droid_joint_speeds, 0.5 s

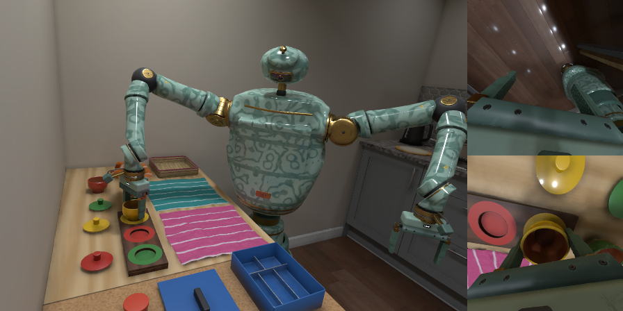R joints -45 131 11 108 115 -44 68, 426 -392 48, 1 -1 -100, -35 -94 0, 77. L joints 11 116 -44 121 108 -49 31, 286 497 76, 0 0 -100, 0 -100 0, 110. Torso joints 300. Base. Camera 1156 176 537, -92 -29 -28, -33 94 10

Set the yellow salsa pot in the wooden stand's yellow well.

[-0.05, 0.01, 0.01, -0.03, -0.02, 0.03, 0.00, 0.34, 0.00, 0.00, 0.01, 0.00, 0.00, -0.01, 0.00, 0.00, 0.000, 0.000, 0.000, 0.000]
